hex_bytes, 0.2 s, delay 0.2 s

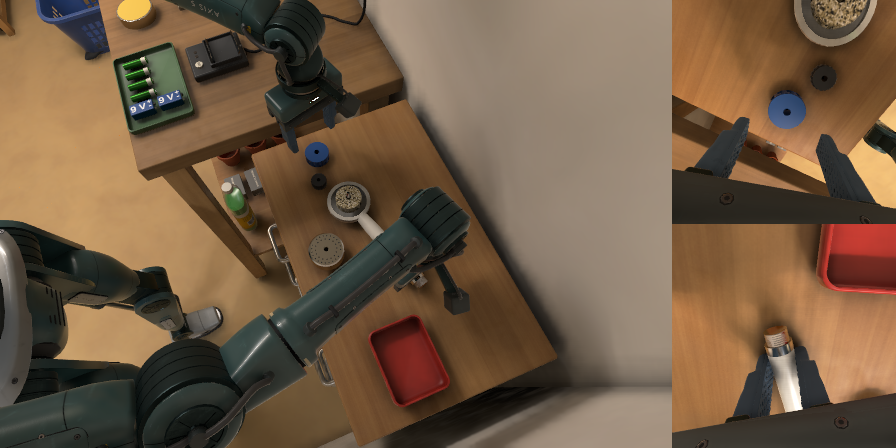R 88 620 175, -1 100 2, -79 1 -62, 23. L -69 572 405, -1 100 0, -78 -1 -62, 68. Base. Camera 636, -4 92 38, 100 5 0

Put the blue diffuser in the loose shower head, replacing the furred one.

800800800800800800FD2838801907800800800763800800800
